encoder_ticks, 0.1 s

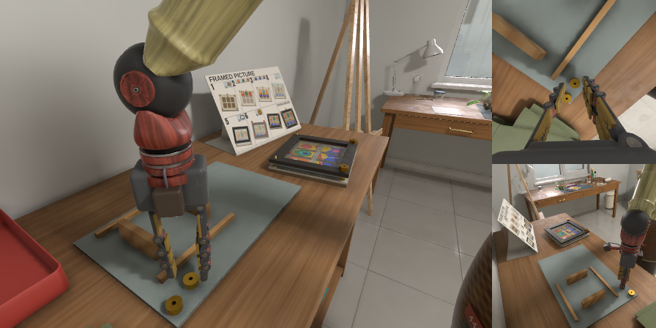R joints -7 27 35 75 0 44 -105, 661 80 899, -1 -1 -100, -92 -38 1, 38. Torso joints 247. Base. Camera 490 336 1218, 24 -86 -44, -97 -26 -1
1966,2351,2441,2903,2045,2547,852,38,247,0,0,2048

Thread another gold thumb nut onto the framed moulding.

1965,2353,2443,2902,2044,2543,852,38,247,0,0,2048
